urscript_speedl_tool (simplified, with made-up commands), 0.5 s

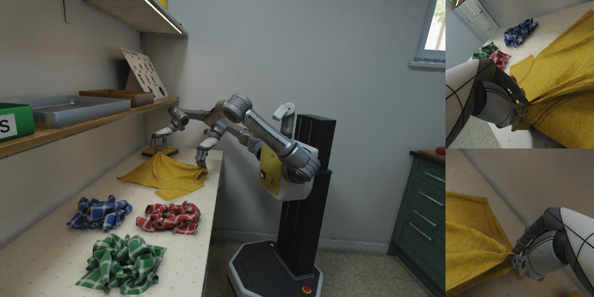R -347 412 1370, -13 99 -5, -92 -14 -37, 0, tips 18 47 132, 22 64 135, 4 55 137, -11 53 131. L -83 427 1237, -8 99 -12, 49 14 86, 0, tips 19 -54 131, 25 -62 134, 5 -63 134, -11 -61 131. Base. Camera 1313, 2 26 97, 100 -7 0

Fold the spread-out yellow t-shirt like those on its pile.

right: speedl(in_tool([0.048, -0.045, -0.088, -0.22, -0.03, 0.16]), a=5)
right: rq_move(255)
right: set_thumb([0.000, 0.000, 0.000])
right: set_index([0.000, 0.000, 0.000])
right: set_middle([0.000, 0.000, 0.000])
right: set_ring([0.000, 0.000, 0.000])
left: speedl(in_tool([-0.066, -0.100, -0.058, 0.21, 0.05, 0.27]), a=5)
left: rq_move(255)
left: set_thumb([0.000, 0.000, 0.000])
left: set_index([0.000, 0.003, 0.000])
left: set_middle([0.000, 0.000, 0.000])
left: set_ring([0.000, 0.002, 0.000])
set_base([0.000, 0.000, 0.000])
